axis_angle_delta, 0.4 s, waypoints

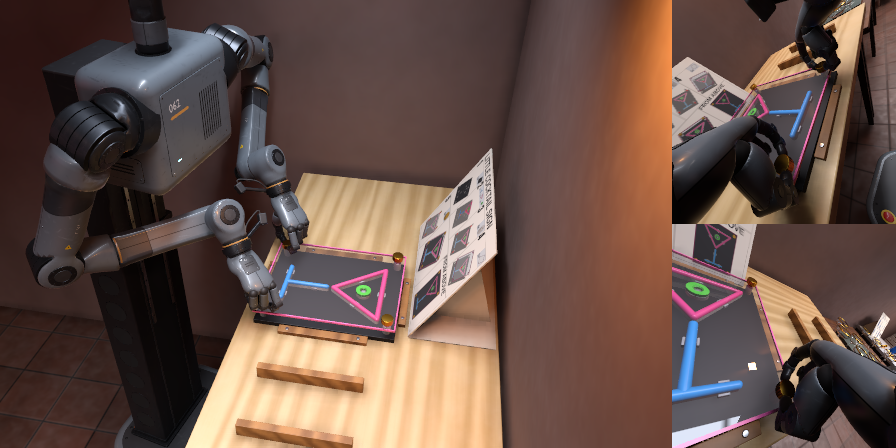R 281 -58 39, 1 1 -100, 85 -53 0, 8, tips 14 30 107, 26 64 109, 6 44 67, -13 40 59. L 242 161 37, 0 0 -100, -87 49 0, 9, tips 19 -28 108, 25 -64 109, 6 -43 67, -13 -41 59. Base. Camera 797 -937 1006, -29 75 -59, 93 37 1

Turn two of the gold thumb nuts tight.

right position: -0.2 0.0 0.0; rotation: 0.00 0.04 -1.00 17.7; gripper: 0.0; thumb: 0.7 1.6 -0.7; index: -0.1 -1.8 -1.1; middle: 0.0 0.0 -0.4; ring: 0.0 0.1 -0.2
left position: 0.0 -0.2 0.0; rotation: -0.01 0.02 -1.00 18.2; gripper: 0.0; thumb: 0.1 -1.9 -0.9; index: -0.1 1.9 -1.1; middle: 0.0 -0.1 -0.3; ring: 0.0 -0.1 -0.2
base: 0.0 0.0 0.0
